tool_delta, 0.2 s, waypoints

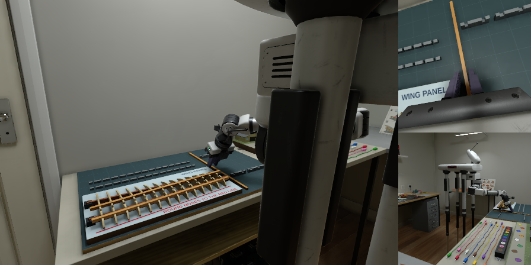R 59 349 872, -27 85 45, 86 0 50, 20. Base. Camera 388, 0 24 97, 100 0 0

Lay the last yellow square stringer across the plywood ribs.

R496500507500500500500
